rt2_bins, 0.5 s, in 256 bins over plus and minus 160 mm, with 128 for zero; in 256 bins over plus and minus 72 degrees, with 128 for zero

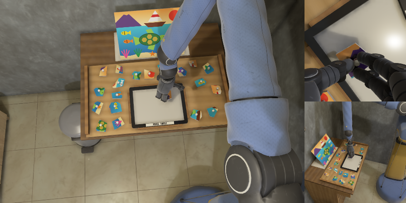R 186 -714 77, 1 0 -100, 61 79 1, 0, tips 0 -13 176, 15 12 179, -15 7 177. Base. Camera 322 -210 1348, -5 -35 -94, -99 14 0

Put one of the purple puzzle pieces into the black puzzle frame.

0 187 118 128 128 128 213 255 128 128 128 128 128 128 128 128 128 128 128 128
